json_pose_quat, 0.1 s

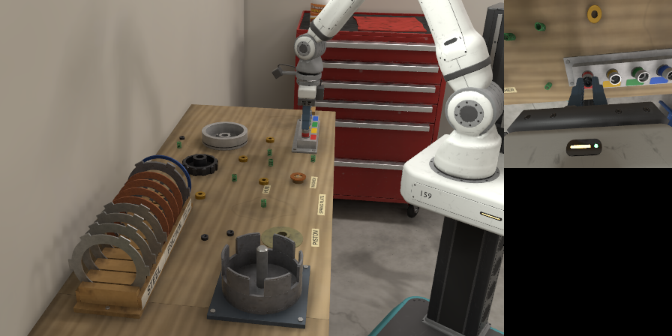R 111 -443 71, 1 -1 -100, -85 -53 0, 14. Base. Camera 1360 407 666, -69 -58 -44, -64 76 0
{"arm": {"position": [0.111, -0.443, 0.071], "rotation": [0.002, 0.875, -0.484, 0.004], "gripper": 0.014}, "base": [0.000, 0.000, 0.000]}

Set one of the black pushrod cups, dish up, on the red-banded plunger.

{"arm": {"position": [0.111, -0.443, 0.069], "gripper": 0.000}}
